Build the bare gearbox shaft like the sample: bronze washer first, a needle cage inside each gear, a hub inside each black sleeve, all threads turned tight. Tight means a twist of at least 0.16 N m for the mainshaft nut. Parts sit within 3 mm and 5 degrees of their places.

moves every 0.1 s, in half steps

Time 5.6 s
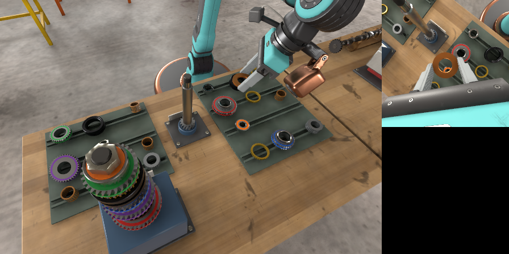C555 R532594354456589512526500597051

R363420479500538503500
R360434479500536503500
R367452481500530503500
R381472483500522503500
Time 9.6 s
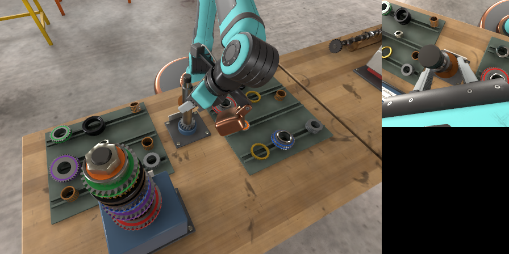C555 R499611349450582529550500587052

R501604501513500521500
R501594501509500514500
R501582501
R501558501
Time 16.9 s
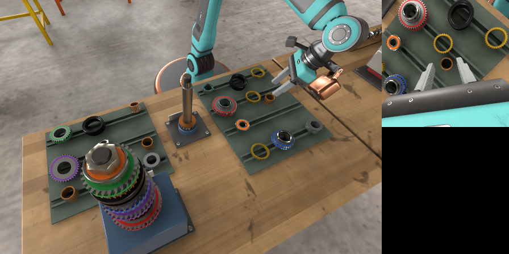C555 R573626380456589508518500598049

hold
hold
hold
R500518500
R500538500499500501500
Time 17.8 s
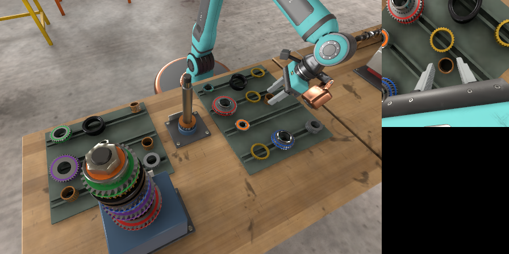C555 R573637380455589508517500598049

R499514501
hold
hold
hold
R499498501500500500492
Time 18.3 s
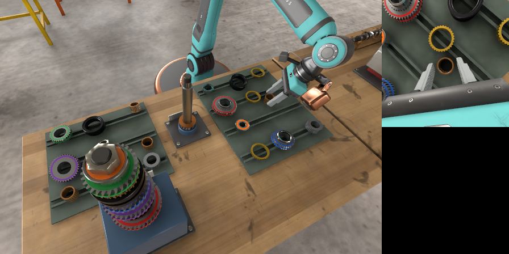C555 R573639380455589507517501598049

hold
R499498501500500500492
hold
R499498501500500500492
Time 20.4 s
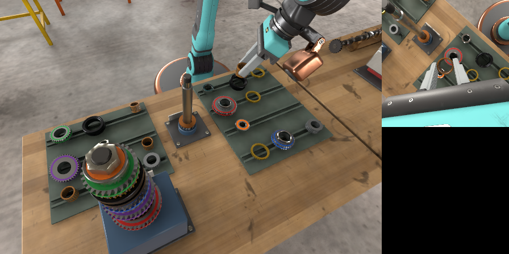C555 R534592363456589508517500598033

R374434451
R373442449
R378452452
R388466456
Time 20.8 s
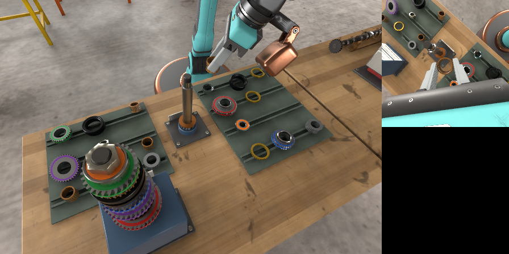C555 R514582355456589508517500598033

R412480466
R439492476
R467496487
R486498494
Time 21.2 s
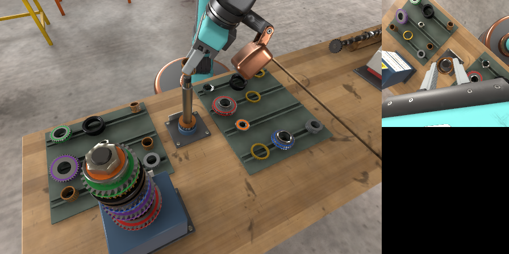C555 R499579349455589508517500598033

hold
hold
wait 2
R501498504
R501506504501500501500
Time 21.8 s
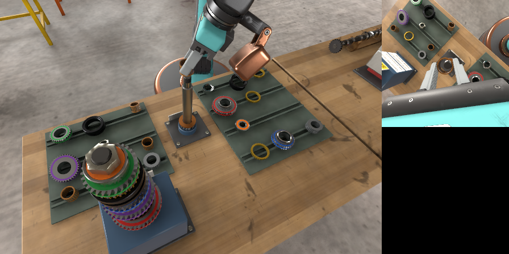C555 R498579349455589508517500598033

R504522504
R503538503501500504500
R503548503
R501548504
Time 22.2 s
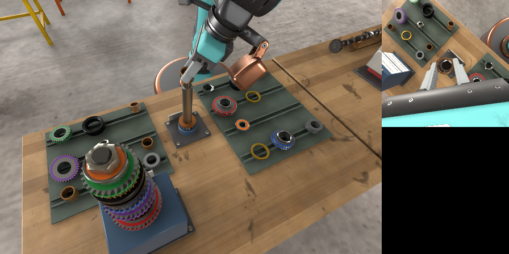C555 R498586349453588509517500598033

R501544504
R500542503
R501544501
R500556503500500503500
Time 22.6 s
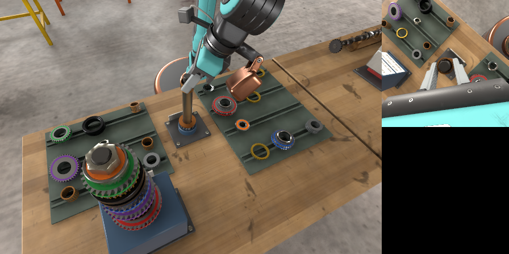C555 R498593349453588509517500598033

R500572503500498508500
R500584503501498516500
R500590503503500520500
R500590503504500524500
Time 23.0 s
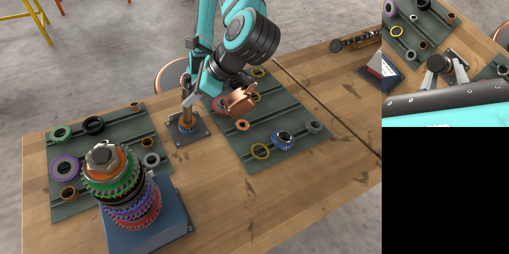C555 R498607349446584509517500599033

R500590503504500524500
R500584503504500521500
R500570503
R500552503
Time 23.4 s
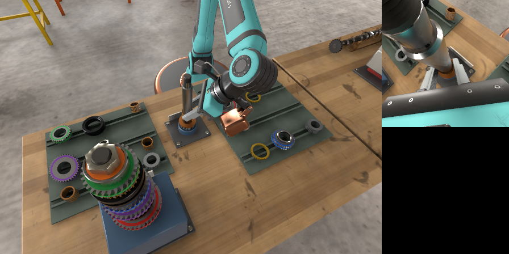C555 R498622349436576512517500598033

R500536503
R500524503
hold
hold
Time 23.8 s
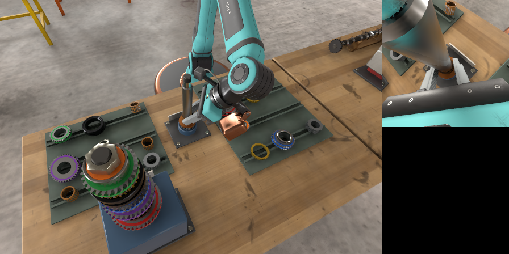C555 R498627349436576511517500599033

R501502501501500501516
hold
hold
R500496503
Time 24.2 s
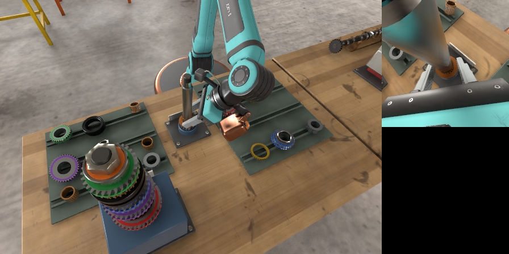C555 R498628349435575512517499599049

R501494504
R513488504
R528480506499500499500
R552472515497506494500
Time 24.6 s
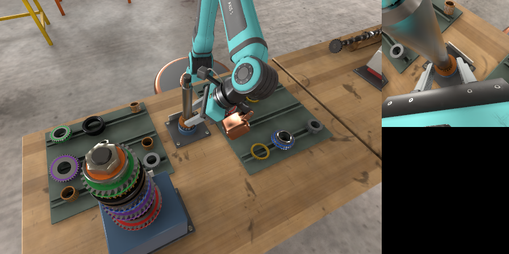C555 R500627349436576512517499599049

R572468530497512489540
R593474553494522480540
R603484575494528475540
R608494590491532472532
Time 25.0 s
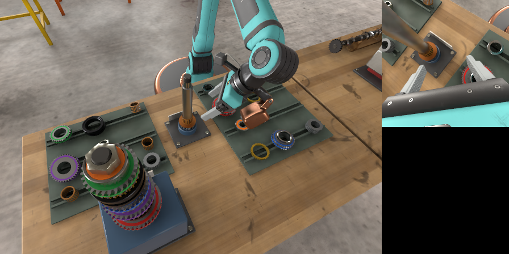C555 R517623358447583516530500595099

R602502593491530475500
R578508575494522480500
R550514552496514487500
R526516525
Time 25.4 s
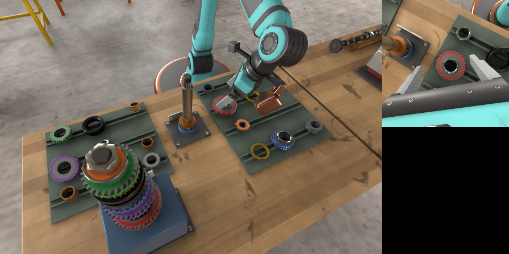C555 R529624370457588519541500591102

R510514513
R503508506
hold
hold
hold
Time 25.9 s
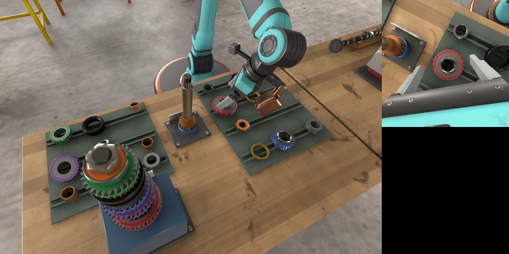C555 R531626371459589519542500591102

R503518503
R504538504
R506556503
R501556501
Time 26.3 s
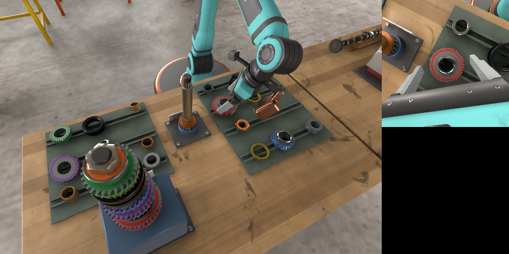C555 R531633371459589519542500591102

R501544501
R499532501
R500516503499500499500
hold
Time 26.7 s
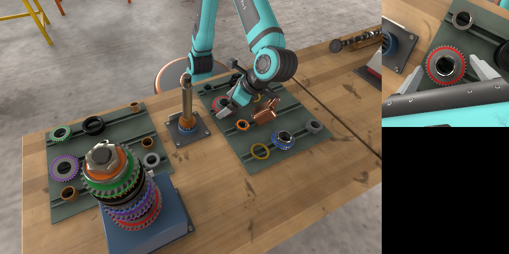C555 R531638371459589519542500591102

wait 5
R501498501
hold
hold
R501496501500500500492
hold
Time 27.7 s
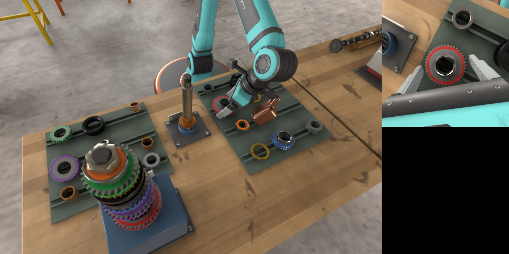C555 R531639371459589519542500591094

R500498503500500500492
R499498501
R499498501500500500492
hold
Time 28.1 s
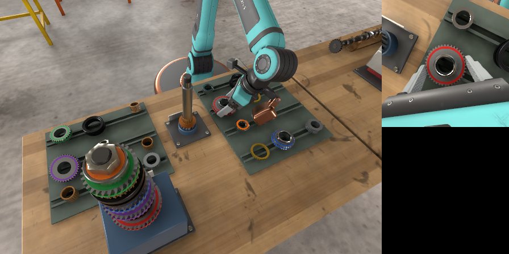C555 R531639371459589519542500591084

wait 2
R500484503500500500492
R499458501
R497424500
R496392499500502500500
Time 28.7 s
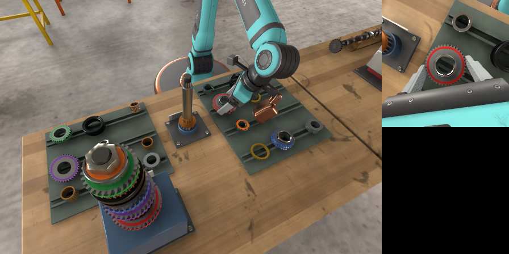C555 R531633371459589519542500591084

R493368496500504500500
R489354492
R479348484499506501500
R469350480500506503500
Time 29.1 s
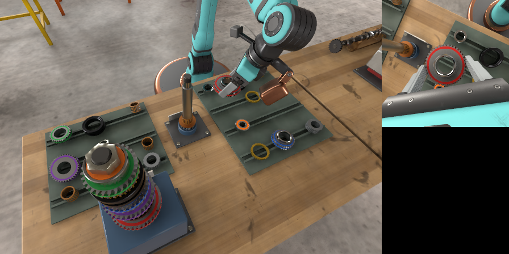C555 R529610370460590520544500590084

R455358472501506501500
R441366463501506501500
R424384452
R411408442500506503500
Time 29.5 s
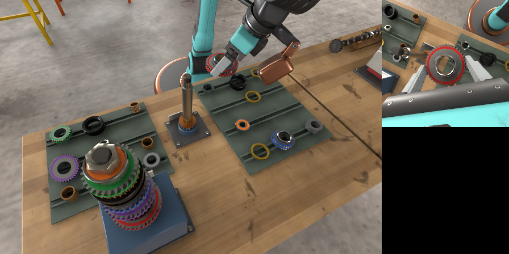C555 R520587363461589522547499588084

R407440438
R408470439500504503500
R422492448
R441502463
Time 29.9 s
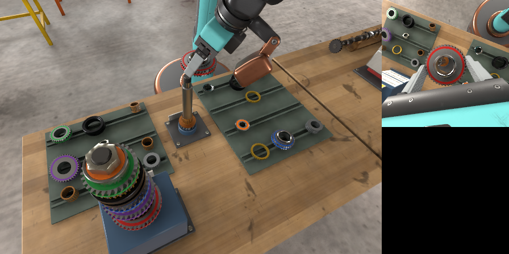C555 R504580352461589523550500587084

R463506477500500500500
hold
R497498497
hold
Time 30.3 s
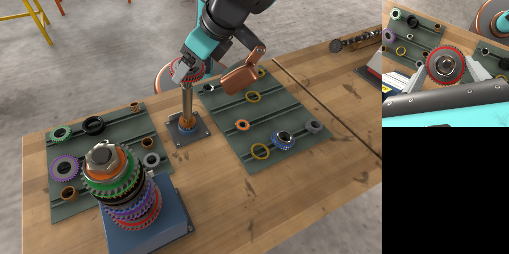C555 R499581349461589523550499587084

hold
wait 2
R501494504
R503494506
hold
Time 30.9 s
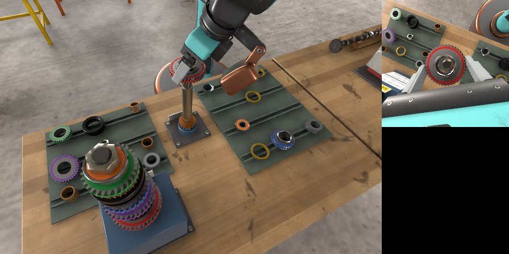C555 R499581349461589523550500587084

hold
hold
R501512501
R503530500
R503548500
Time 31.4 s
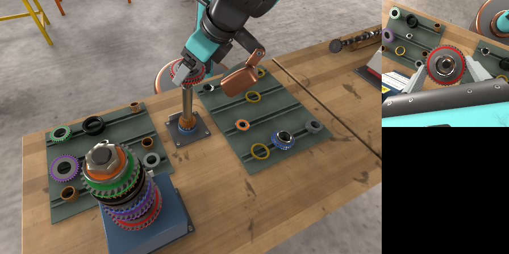C555 R499582349461589523550500587084

R503556500
R503562503
R501570504499500501500
R501580504504500510500
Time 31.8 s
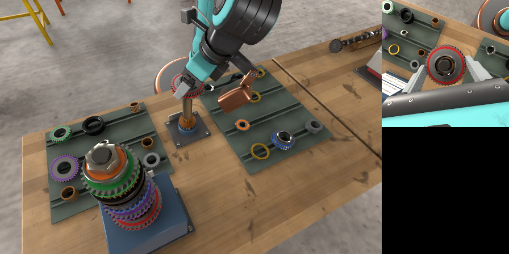C555 R499594349461589523550499587084

R501588504510500518500
R501594501517500528500
R503594503518500532500
R501584501518500532500
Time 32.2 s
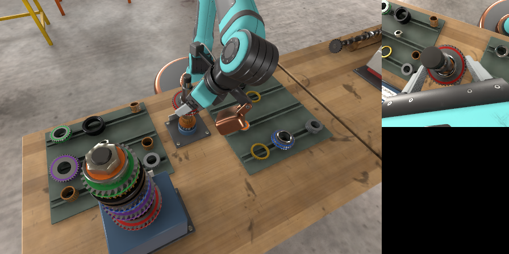C555 R499610349451582528550500587084

R503572503516500530500
R503554503511500520500
R503542503506500511500
R503522503497500497500
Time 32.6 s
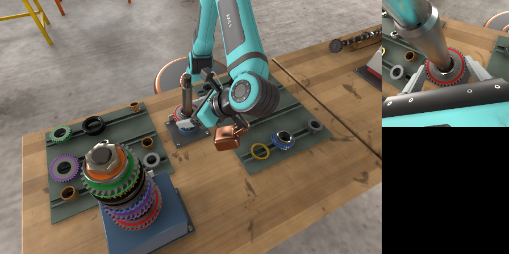C555 R499624349438570536550500587084

R503510503491500486500
R503512503490500484500
R501522501494500489500
R501522501
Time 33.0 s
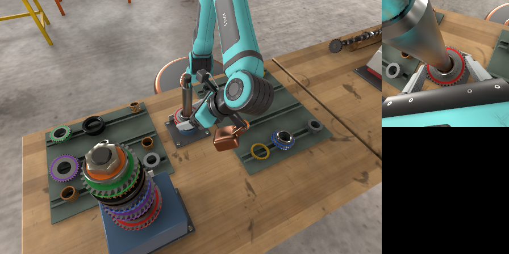C555 R499627349443576532549500587084

hold
hold
hold
R500500503497500500516
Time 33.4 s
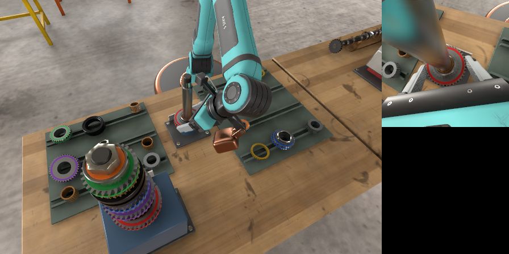C555 R499629349444576532550500587083

hold
hold
R501498501500500500500
R511492497
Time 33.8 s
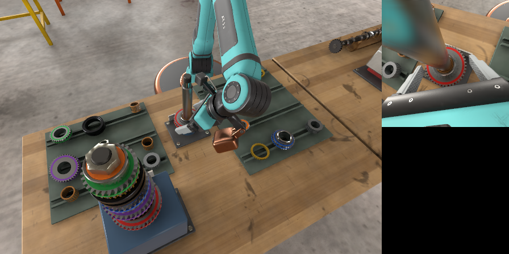C555 R499630349444577532550500587099

R532484487
R559476474497496497500
R585472463496492493500
R606474456494488489492
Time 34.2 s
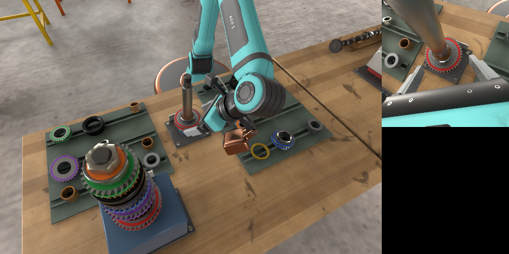C555 R507627345445578530548500588099

R621478452493486484500
R633486446491482483500
R637488447491480483492
R638492449493480482500
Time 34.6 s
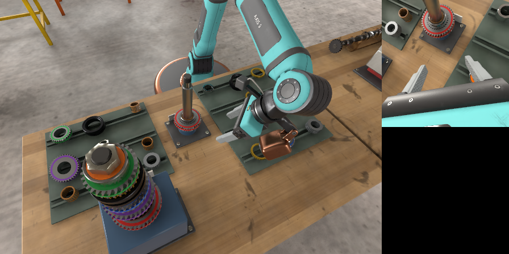C555 R529624336450584521539500592083

R638496452493484482492
R622500457494486486500
R592508470496492490493
R557512483
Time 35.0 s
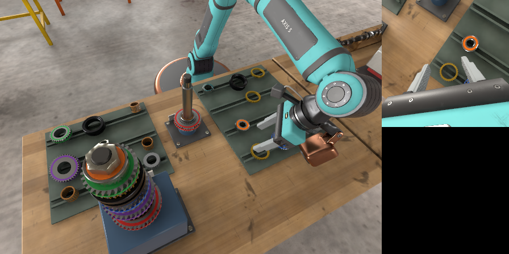C555 R551624328455588514530500595068

R527512493500498497500
hold
R501502501
hold
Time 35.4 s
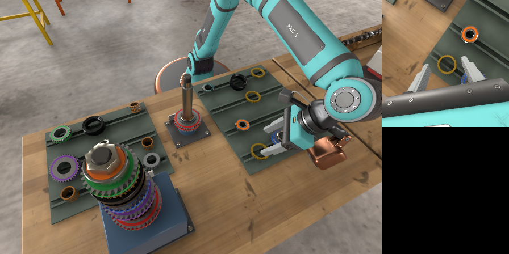C555 R554626327456589514530500596068

hold
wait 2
R497496500
hold
hold
